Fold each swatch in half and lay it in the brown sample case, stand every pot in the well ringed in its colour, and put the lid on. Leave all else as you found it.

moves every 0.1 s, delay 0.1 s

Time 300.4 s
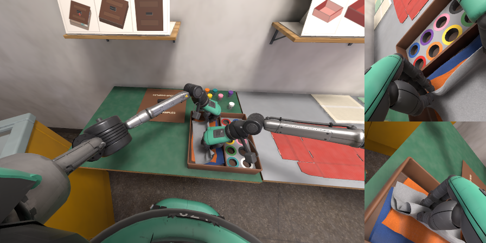C551 R529627312500600510400500509000t515541625i521553626m504551626r487547622l472549609e615545263 L537625353501599517400500509000t514464623i522452625m504454626r487453622l472451609e446576298 E508546

R505507499 L506507499
R503504499 L504504499
hold
hold
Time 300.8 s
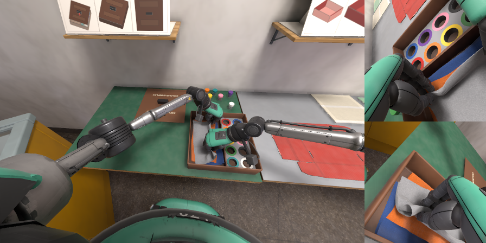C551 R531630311500600510400500509000t515541625i521553626m504551626r487547622l472549609e615547262 L539628353501599517400500508000t514464623i522452625m504454626r487453622l472451609e449577297 E508546

hold
Rt502519492i499487495m500496497r500501500l500501500 Lt502485495i498509496m500503497r500498500l500499500
Rt501507497i500497499m500504499r500508500l499506501 Lt502494498i499499499m500494499r499492500l499493501
Rt500493499i500509500m500512500r499515500l499514501 Lt501504500i500487501m500484501r500485500l499487501
Rt500488499i500512499m500514500r500516500l500516500 Lt501508501i500484501m500487500r500482501l499484500
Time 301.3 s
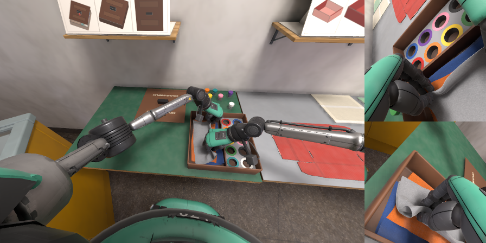C551 R531631311501600510400500509000t515541625i521554626m504553625r487551622l472553610e615547262 L539628353502599517400500508000t514463623i521450625m504450625r487449622l472447610e449577298 E508546

Rt500485500i500514499m500511501 Lt500510502i500485500m500487500r501489500l501490499
Rt500491500i500507499m500505500r501506500l501506499 Lt500506501i499493500r500495500l501494499
Rt500497500i500502500 Lm500496500l501497500
Ri500499500 Ll500498500
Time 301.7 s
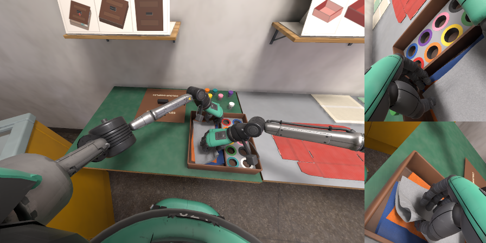C551 R531630311501600510400500509023t515528624i521566625m504565625r488565622l472567609e615547262 L539628353502598517400500508022t515472624i521434625m504435625r487435622l472434609e449577298 E508546

R504498500 L503496499
R512496499 L508491498
R517492499 L509481497
R518489498 L503473498
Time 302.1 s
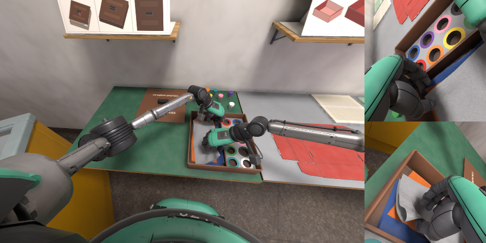C551 R534629311501600510400500509023t515528624i521566625m504566625r488566622l472567609e616546261 L542626353502599517400500508023t515472624i521434626m504434625r487434622l472432609e450576298 E508546

R516482500 L496467499500499500500
R514475503 L491467499499498499500
R513471505500502500500i500501500m500501500l500501500 L487468498499496498500t500501500i500499500m500499500r500498500l500499500
R513473505499506502500 L483471497498493496500
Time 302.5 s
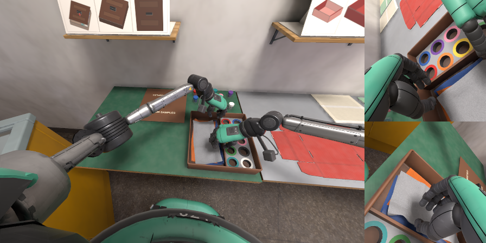C551 R540621312500599510400499509023t515528624i521566625m504566625r488566622l472567609e620544255 L540613352502599517400501507023t515472624i521434626m504434625r487434622l472432609e447573300 E508546

R514474506499509503500t500498500i500502500m500502500r500502500l500502500 L479471497498491495500t500503500i500498500m500497500r500497500l500497500
R514474507499511504500l500502500e508489483 L474472495497490495500
R514475507499512504500t500497500i500502500m500502500r500503500l500503500 L470471494497490495500t500504500i500497500m500497500r500497500l500496500
R514475508500513504500 L465472494497490494500
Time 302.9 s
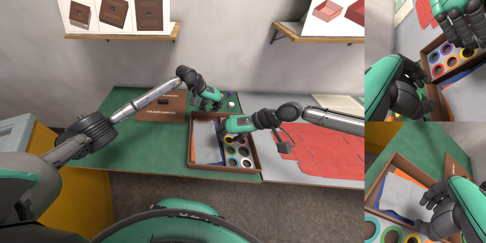C551 R545611315497600509403495522026t515526624i521568625m504567625r488568622l472570609e623540248 L530601350507599514400508494028t515475624i521432626m504432625r487431622l472429609e436573299 E508546

R513476508500513504500t500498500i500502500m500502500r500502500l500503500 L460475493498490494500t500503500i500496500m500497500r500497500l500497500
R513477508499513504500m500502500 L456477492498491495500l500498500
R512479508499512504500t500498500i500503500m500503500r500502500l500502500 L453479491497491495500t500503500i500496500m500496500r500496500l500497500
R511481509499512504500i500502500 L451482491497491495500t500503500
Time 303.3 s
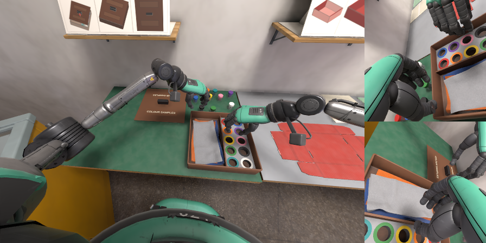C551 R551601318493599509409490540030t515524624i521570625m504570625r488570622l472573609e625537242 L514591347514598513403516480034t515478624i521428626m504428625r487428622l472426609e420574294 E508546

R510483509500511504500t500497500i500503500m500502500r500503500l500502500 L450485491497491495500t500504500i500497500m500496500r500496500l500496500
R509485509500511504500l500502500 L450488491498492496500
R508488508500510503500t500497500i500502500m500502500r500503500l500503500 L451491491498493496500t500504500i500497500m500497500r500497500l500496500
R507490507500509503500m500502500 L453494491498493496500
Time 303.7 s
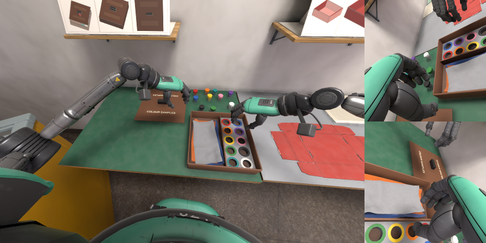C551 R555595322489599510417485554036t515521624i521573625m504572625r488573622l472575609e626536238 L494585343519597512408522468042t515482624i521425626m504424625r487424622l472422609e401572284 E508546

R505492507500508503500t500497500i500502500m500503500r500502500l500503500 L456496492498494497500t500504500i500496500m500497500r500497500l500497500
R504494506499507502500 L461498493498495497500
R503496505499505501500 L472499495
L486499497499498499500
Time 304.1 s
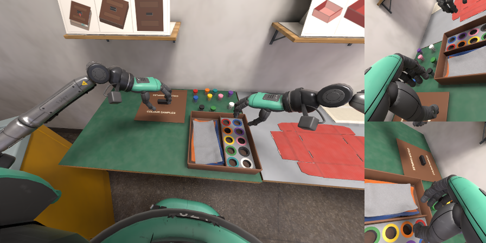C551 R557592325487599511424483563041t514518624i521575625m504575625r488575622l472578609e627535236 L476584340523597511412526460050t515486624i521421626m504421625r487421622l472419609e385563269 E508546

hold
hold
hold
Ri500502500
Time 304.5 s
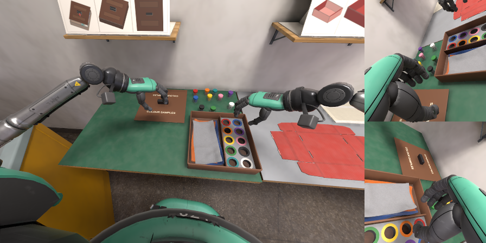C551 R557592325487599511424483563042t514518624i521575625m504575625r488575622l472578609e626535236 L475584339523597511413526459050t515486624i521421626m504421625r487421622l472418609e384563268 E508546

Rt500493502i501509502m500505501r500495498l500498500
Rt500482502i501517502m501515502r501480487l503484497 L500500500
Rt501474499i502525499m502524500r502465463l506465481
Rt501477497i502521497m502525499r502471455l506465463
Rr502487464l506480459
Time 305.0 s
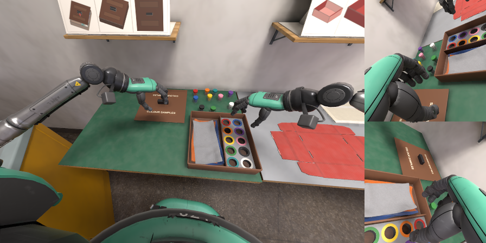C551 R557592325487599511424483563084t515497625i522598626m505595627r489545596l474549598e626535236 L475584339523597511413526459050t515486624i521421626m504421625r487421622l472418609e384563268 E508546

Rr501498483l501496472
Rl500500486
Rr500501495l500500494
R498501504501501500500t500504501
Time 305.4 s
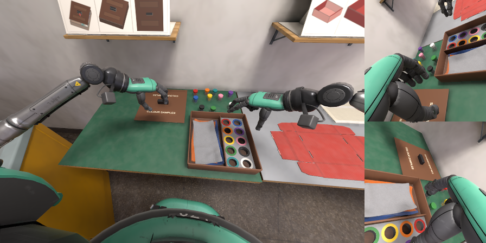C551 R557592325487599511424483563096t515488623i524605624m506606626r490539570l479539562e627535236 L475584339523597511413526459050t515486624i521421626m504421625r487421622l472418609e384563268 E508546

R494502511501501498500t500503501i500498501m500497500r500500498l500500499
R490504518501501497500t500505501i500496501m500495500r500500499
R487506524501502496500i500496501e492495530
R485508527501503495500t500505500i500495500m500496499e490496533
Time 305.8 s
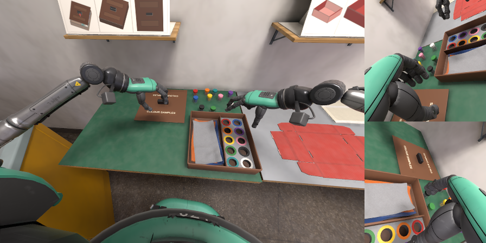C551 R555593329489599512425484564096t515491624i523603625m506603626r490540567l479539560e625536241 L475584339523597511413526459050t515486624i521421626m504421625r487421622l472418609e384563268 E508546

R484508530502503494500i500496500m500496500e488497534
R483510531502503494500t500505500i500496500m500495500
R483511533502503494500t500502500i500499500m500499500
R482514534502503493500t500508501i500497500m500496500r500500499l500500499
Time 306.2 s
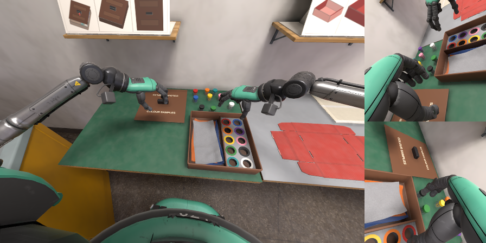C551 R549596341497599514426489566086t515497624i523597626m506598625r490540566l479539560e620534255 L475583339523597511413526459050t515486624i521421626m504421625r487421622l472418609e384563268 E508546

R481515535502503493500t500503500i500498500m501498500l500501500
R480516536502503493500t500505500i500496500m501495500l500500501
R481516536502503493500t500504500i500496500m500495500l500500501
R482517535502502495500t500505500i500496500m500495500e469505531
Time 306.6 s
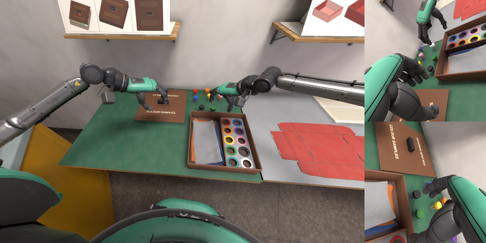C551 R542602355507599515428495569077t515502624i523594626m507595625r490540566l479539559e610536271 L475584339523597511413526459050t515486624i521421626m504421625r487421622l472418609e384563268 E508546

R483518533t500505500i500496500m500495500e469507527
R485519532t500504500i500496500m500495500r500500501
R486519530t500504500i500496500m500495500
R487518527501501500500t500504500i500491500m500495500
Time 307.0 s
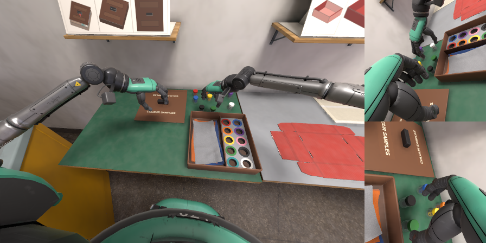C551 R535610369512598516429497570066t515508624i523589626m506588625r490540566l479539560e597539282 L475584339523597511413526459050t515486624i521421626m504421625r487421622l472418609e384563268 E508546

R488517524t500504500i500496500m500495500
R490516521t500504500i500496500m500495500
R492515519t500504500i500495500m500495500
R494511513t500504500m500495500
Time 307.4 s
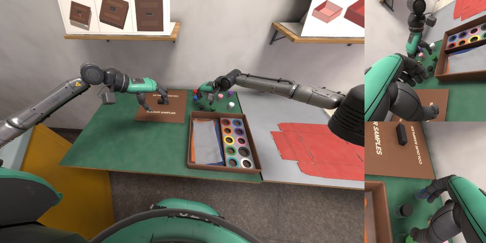C551 R529618380512598516430497571054t515513624i523582626m506581625r490540566l479539560e583546289 L475584339523597511413526459050t515486624i521421626m504421625r487421622l472418609e384563268 E508546

R497505506t500504500i500495500m500496500
Rt500504500i500498500r500500499l500500499
Rt500501500
Rt500503500i500497500m500498500
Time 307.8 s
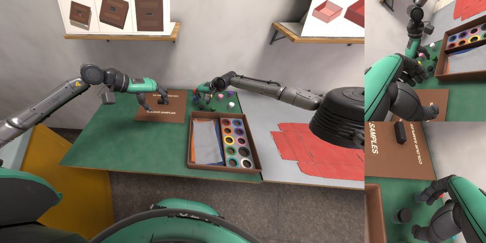C551 R528620383512598517430497571044t515517624i523577626m506576625r490540566l478539560e581548290 L475584339523597511413526459050t515486624i521421626m504421625r487421622l472418609e384563268 E508546

Rt499500500i501500500m500501500
R500501500m500501500r500500501l501500500
R500504499t500499500i500501500m500501500
R500509498
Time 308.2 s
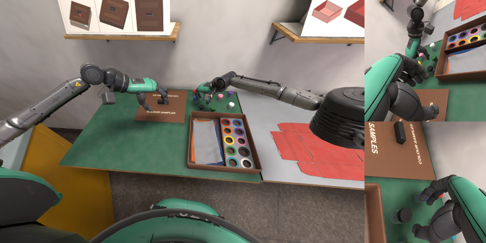C551 R528620383512598517430496571043t515518624i524576626m506577625r490540566l479539559e581548290 L475584339523597511413526459050t515486624i521421626m504421625r487421622l472418609e384563268 E508546

R500514498
R500517498
R500517499
R500517500
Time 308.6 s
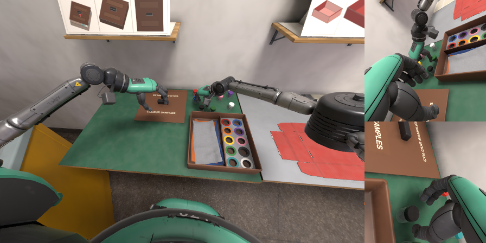C551 R528626382512598517429497571044t515518624i523576626m506577625r490540566l479539559e580550290 L475584339523597511413526459050t515486624i521421626m504421625r487421622l472418609e384563268 E508546

R499515500
R500512500e495504501
R500507499
R501502500
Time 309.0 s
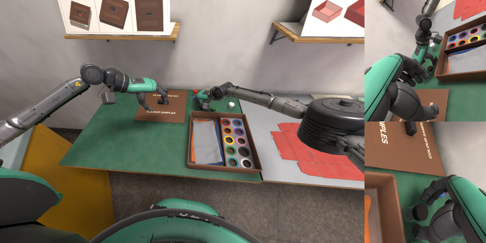C551 R528632382512598517430497571044t515518625i523576626m506577625r490540566l479539559e577553290 L475584339523597511413526459050t515486624i521421626m504421625r487421622l472418609e384563268 E508546

hold
hold
Rt500503500i500497500m500497500
Rt500505500i500494500m500495500
Rt500505500m500495500
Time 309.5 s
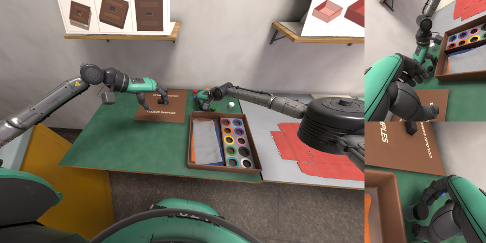C551 R528632382512598517430496571041t515519625i523575626m506575625r490540566l479539559e577553290 L475584339523597511413526459050t515486624i521421626m504421625r487421622l472418609e384563268 E508546

Rt500505500i500494500m500495500
Rt500504500i500494500m500495500
Rt500504500i500494500m500495500
Rt500505500i500494500m500495500
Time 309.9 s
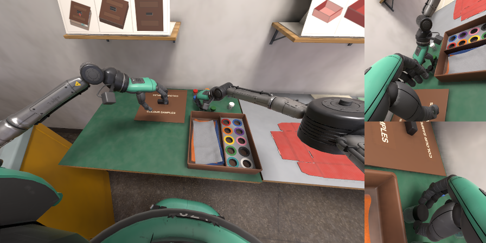C551 R528632382512598517429496571029t515524625i524567626m506569625r490540566l479539559e577553290 L475584339523597511413526459050t515486624i521421626m504421625r487421622l472418609e384563268 E508546

Rt500500499i500499500m500495500
Rt500502500i500497500m500499500
Rt500507499i500495499m500499499r500500499
Rt501512497i499494498m500498498r500500497l500500498
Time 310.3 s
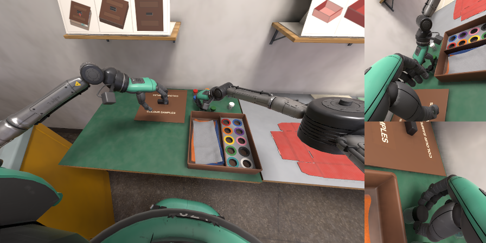C551 R528632382512598517429496571027t515524625i524565626m506566626r490540566l479539559e577553290 L475584339523597511413526459050t515486624i521421626m504421625r487421622l472418609e384563268 E508546

Rt501513497i499494498m500496498
Rt502513497i499493498m500495498r500500497l501500497
Ri499492498r500500497
Rr500500497l501500498
Rr500500497l500500498
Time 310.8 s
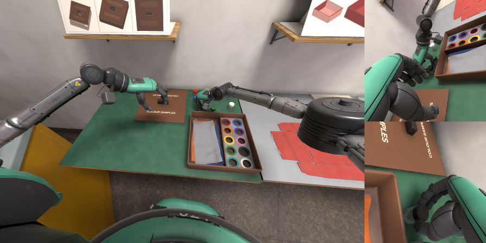C551 R528632382512598517429496571024t515526624i524565626m506566625r491540562l480539556e577553290 L475584339523597511413526459050t515486624i521421626m504421625r487421622l472418609e384563268 E508546

hold
Rr500500497l500500498
hold
R500498500r499501498l500501498
R500492500
R500485500
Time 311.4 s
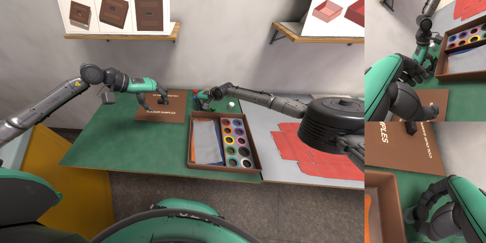C551 R528631382512598517429496571024t515526624i524565626m506566625r490540558l479540552e578553290 L475584339523597511413526459050t515486624i521421626m504421625r487421622l472418609e384563268 E508546

R500480500r500501499l500501499
R500478499
R502476497500501500500
R504475494500503500500r500502499l500501499
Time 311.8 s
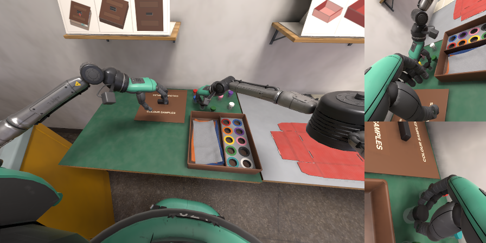C551 R528624382512598517430496571024t515526624i524565626m506566625r490541557l478541552e580550290 L475584339523597511413526459050t515486624i521421626m504421625r487421622l472418609e384563268 E508546

R507475488500504500500e520479495
R510476482499504500500
R513481478499505500500t503513497i498491498m500495499
R514487477500506500500
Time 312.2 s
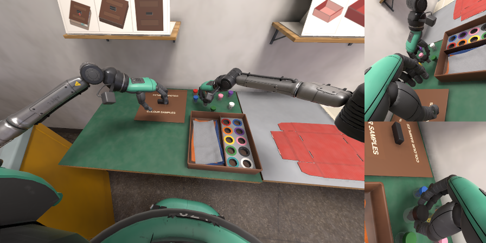C551 R532613375513598516434496575024t515526624i524565626m507565625r490543556l478542551e591540286 L475584339523597511413526459050t515486624i521421626m504421625r487421622l472418609e384563268 E508546

R516493475500507500500
R517495472500507500500
R519495469499507500500
R520496467499508500500
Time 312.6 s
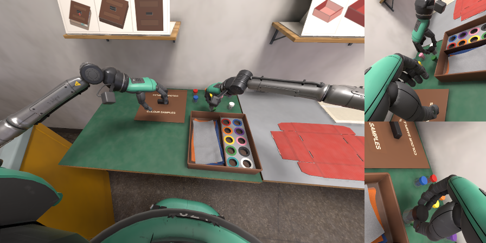C551 R539610364515598515442496581024t516526624i524565626m507565625r490543556l478542551e602538279 L475584339523597511413526459050t515486624i521421626m504421625r487421622l472418609e384563268 E508546

R521497466499508500500
R521498465500508500500e524497474
R521499465500508500500e522496474
R521500466499508499500t500514497
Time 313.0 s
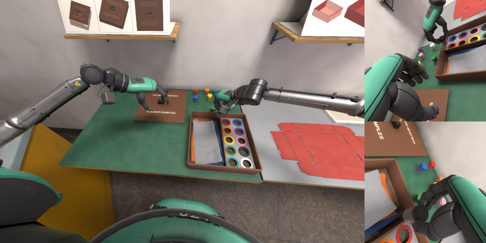C551 R546609352516598514451496587024t516526624i524565626m507565625r490543556l478542551e610538271 L475584339523597511413526459050t515486624i521421626m504421625r487421622l472418609e384563268 E508546

R521502466499508499500
R520501467499508500500
R520503466499508500500
R520504467499508500500
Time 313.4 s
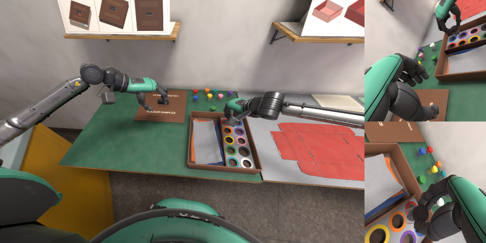C551 R555610338517598511461496592024t515526625i524565626m507565625r490543556l478542551e618537259 L475584339523597511413526459050t515486624i521421626m504421625r487421622l472418609e384563268 E508546

R519505469500508500500
R518505471500507500500
R516506474499507499500
R514506476499507499500
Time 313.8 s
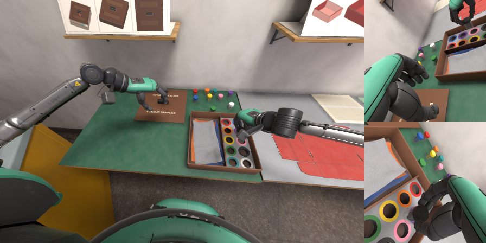C551 R563611325518598510471496596024t515526625i524565626m507565625r490543556l478542551e624539247 L475584339523597511413526459050t515486624i521421626m504421625r487421622l472418609e384563268 E508546

R512508479499506500500
R511510482500505500500
R510513485500504500500
R508516487
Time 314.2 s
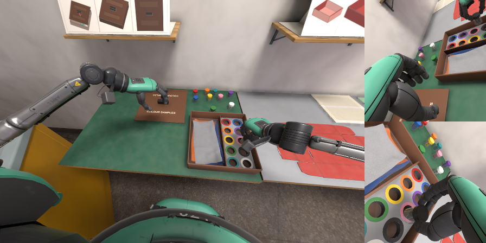C551 R568616316519598508480496598024t515526625i524565626m507565625r490543556l478542551e626540238 L475584339523597511413526459050t515486624i521421626m504421625r487421622l472418609e384563268 E508546

R507517489500502500500
R506516491500502500500t503514497
R503510494
R501504498
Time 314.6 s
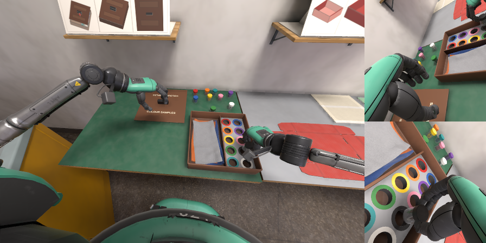C551 R570621312519598507482496598024t515526625i524565626m507565625r490543556l478542551e626541235 L475584339523597511413526459050t515486624i521421626m504421625r487421622l472418609e384563268 E508546

hold
hold
R499500500499500501500
R499500500498500502500
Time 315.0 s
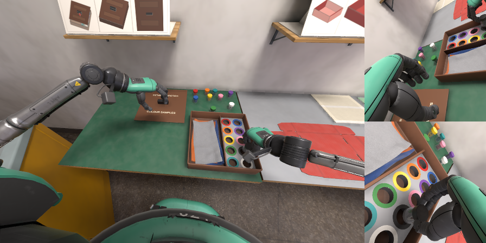C551 R570622312519598507482497598024t516526625i524565626m507565625r490543556l478542551e626541235 L475584339523597511413526459050t515486624i521421626m504421625r487421622l472418609e384563268 E508546

R499502500498500502500
R500504499498500503500
R500506499
R500506500t501513497i499491497
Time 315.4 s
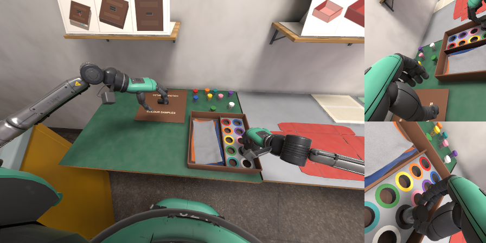C551 R570624312515599504482499598024t516526625i524565626m507565625r490543556l478542551e626542235 L475584339523597511413526459050t515486624i521421626m504421625r487421622l472418609e384563268 E508546

R500504500
R500501500500500501500
R500500500
hold
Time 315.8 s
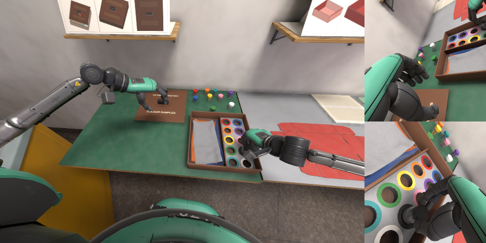C551 R570625312515599504482499598024t516526625i524565626m507565625r490543556l478542551e626542235 L475584339523597511413526459050t515486624i521421626m504421625r487421622l472418609e384563268 E508546

hold
R500502500
R500505500
R500507500
R500508499e499500505
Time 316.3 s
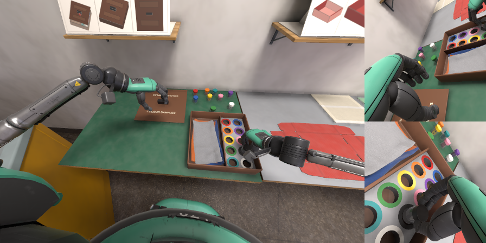C551 R570626312515599504482499598024t515526625i524565626m507565625r490543556l478542551e626542236 L475584339523597511413526459050t515486624i521421626m504421625r487421622l472418609e384563268 E508546

R501508499
R501506500
R500504500
hold
